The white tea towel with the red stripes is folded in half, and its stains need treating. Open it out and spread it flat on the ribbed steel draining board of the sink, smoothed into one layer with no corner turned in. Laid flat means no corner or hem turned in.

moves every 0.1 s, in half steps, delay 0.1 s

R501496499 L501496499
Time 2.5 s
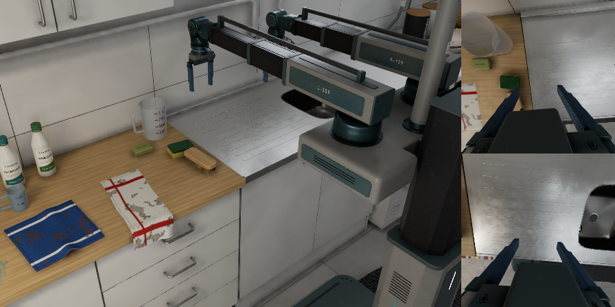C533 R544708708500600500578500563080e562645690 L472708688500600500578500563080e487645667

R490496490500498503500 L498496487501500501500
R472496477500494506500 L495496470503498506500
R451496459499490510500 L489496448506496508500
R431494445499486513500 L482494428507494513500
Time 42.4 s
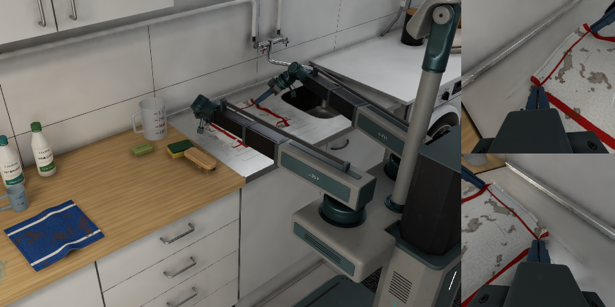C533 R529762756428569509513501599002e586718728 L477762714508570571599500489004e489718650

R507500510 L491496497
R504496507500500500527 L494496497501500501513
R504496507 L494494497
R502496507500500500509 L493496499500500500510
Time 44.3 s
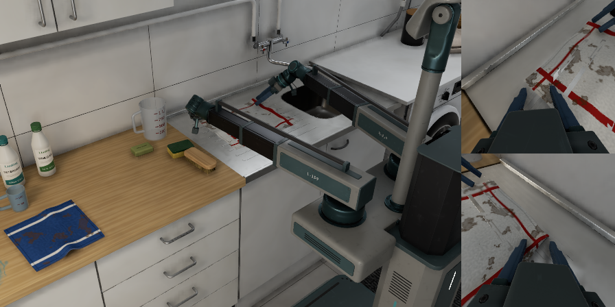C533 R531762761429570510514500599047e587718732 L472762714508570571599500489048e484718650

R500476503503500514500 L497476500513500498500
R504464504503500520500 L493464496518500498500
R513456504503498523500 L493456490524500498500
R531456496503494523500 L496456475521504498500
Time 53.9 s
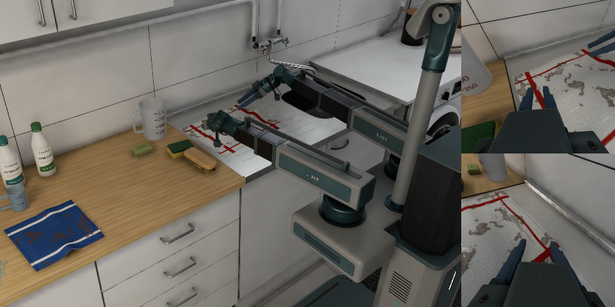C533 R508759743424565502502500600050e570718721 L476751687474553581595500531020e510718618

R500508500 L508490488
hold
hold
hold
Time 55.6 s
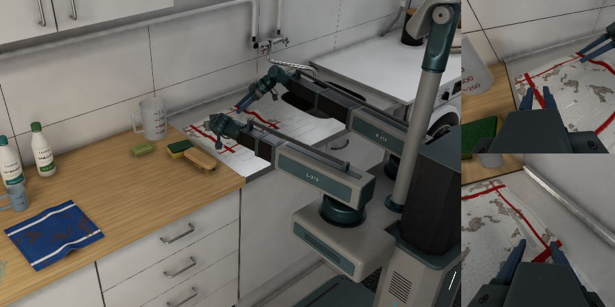C533 R508763743430572502502500600050e566718721 L478749685475550583596500529020e512718615

R501506499501500493500
R501496499500500500497
hold
hold
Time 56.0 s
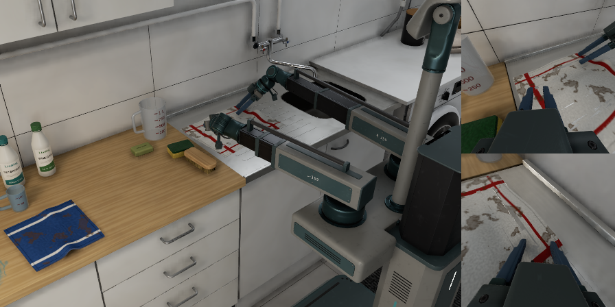C533 R508764743432574502502499600051e565718721 L478749684475550583596500529020e512718615

R501496499500500500509
hold
hold
R501500499499500499500
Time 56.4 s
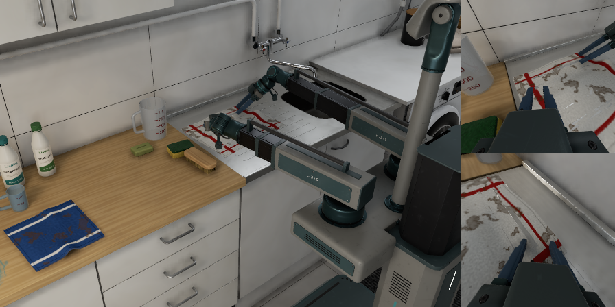C533 R508764743432573502502499600047e565718721 L478749685475550583596500529020e512718615

R501500499498500496500
R501500499
hold
hold
hold
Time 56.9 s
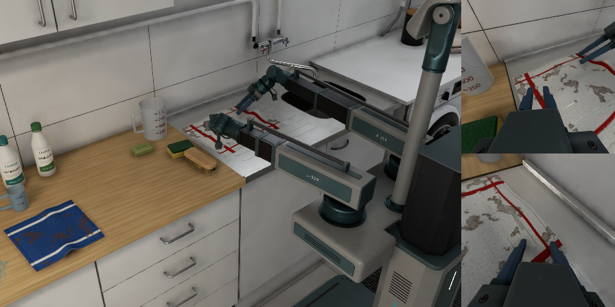C533 R508764743433574502502499600049e565718721 L478749684475550583596500529020e512718615

hold
R500500500501498499500
R500500500501496499500
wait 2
R501500496501500499490
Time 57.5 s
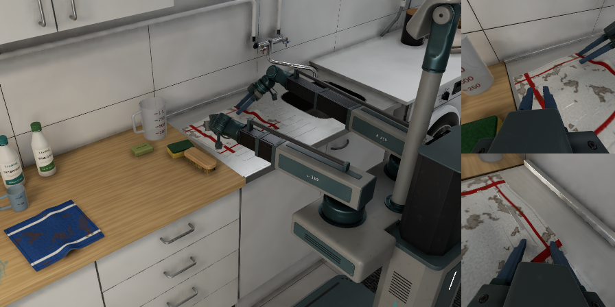C533 R508764743433574501501499600049e565718722 L478749684475550583596500529020e512718615

R501500493501500499490
R501500490499500499490
R501500490
R500500492501498499490
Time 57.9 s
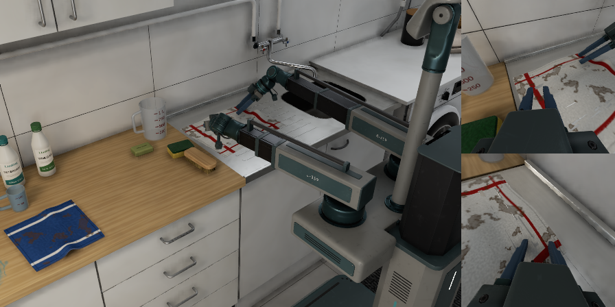C533 R508764742433574501501499600040e565718721 L478749684475550583596500529020e512718615

R500500489501498499490
R500500489499500499490
R501500490499500499490
R501500490499500499490
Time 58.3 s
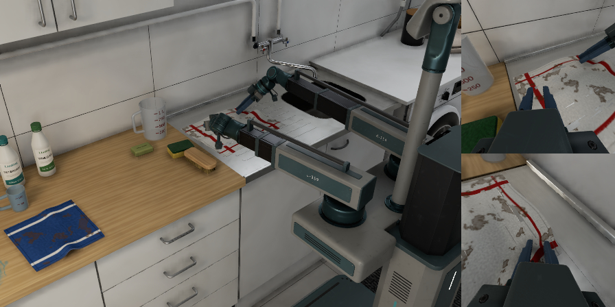C533 R508764740433574502501498600021e565718719 L478749684475550583596500529020e512718615

R501500490499500499490
R500500492499500499496
R500500489500498497495
R500500489
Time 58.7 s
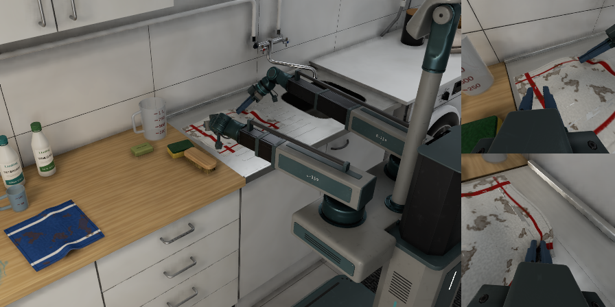C533 R508764739433574502501499600006e565718718 L478749684475550583596500529020e512718615

R501500490499500499500
hold
hold
hold
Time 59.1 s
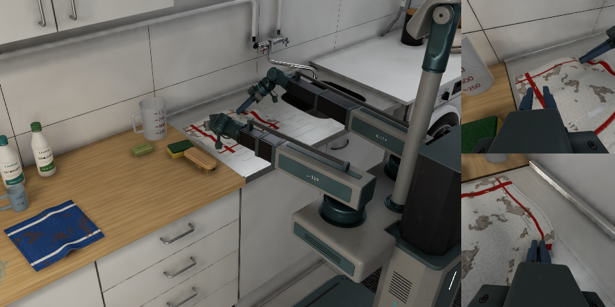C533 R508764737433574502501499600004e565718716 L478749684475550583596500529020e512718615

R500492497499500504500
R501482499497500511500
R504466501498502520500
R506454503501502525495
R510448504504498528500
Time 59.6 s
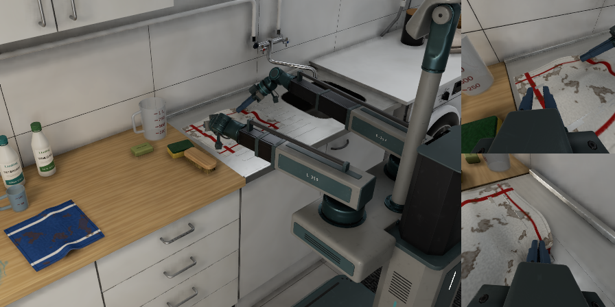C533 R508761737427568501501500600002e569718716 L478750685475550583596500529020e512718615

R514444511509494531500
R517446516516490526500
R517452516522488523500
R519460518526488519500
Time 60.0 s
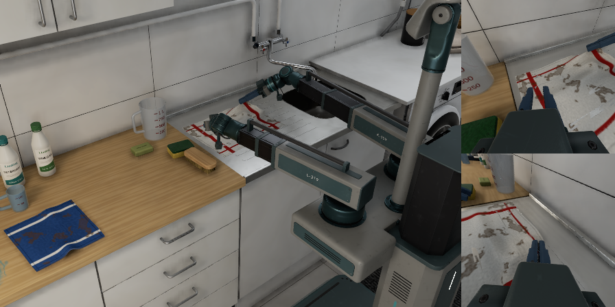C533 R511750740414551502498493600002e578718717 L478749684475550583596500529020e512718615

R517466516529490513500
R517474516529490511500
R517480514526490508500
R513486510520494505500
